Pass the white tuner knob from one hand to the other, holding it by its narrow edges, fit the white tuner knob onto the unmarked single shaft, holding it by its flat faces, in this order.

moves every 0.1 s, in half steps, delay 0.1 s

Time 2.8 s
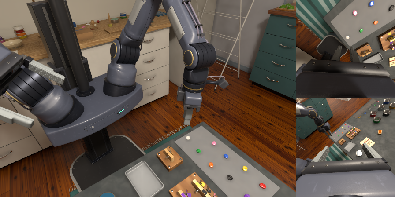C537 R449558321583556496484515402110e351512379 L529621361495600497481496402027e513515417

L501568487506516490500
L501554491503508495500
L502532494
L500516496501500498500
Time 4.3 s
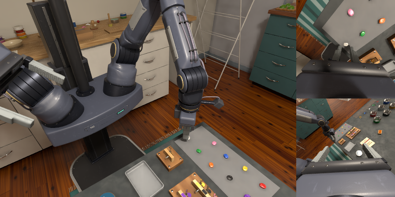C537 R449558322583556496484515402110e351512379 L530632359500600500473500404027e514519408

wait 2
L502508497500502500500
L502516497500506500500
L501524498500506500500
L501524498500504500500
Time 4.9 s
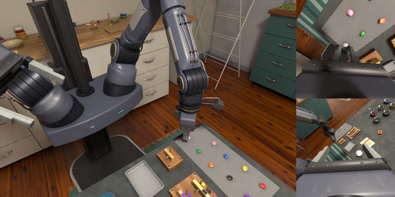C537 R449558322583556496484515402110e351512379 L530633359500600500472500404027e514520407

L502520497
L502514497
L501510498
L499506497
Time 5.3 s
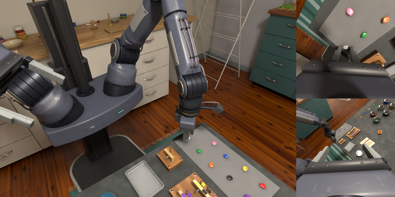C537 R449558322583556496484515402110e351512379 L530637359500600500470500405027e515522406

hold
L499504497500500500473
hold
hold
hold
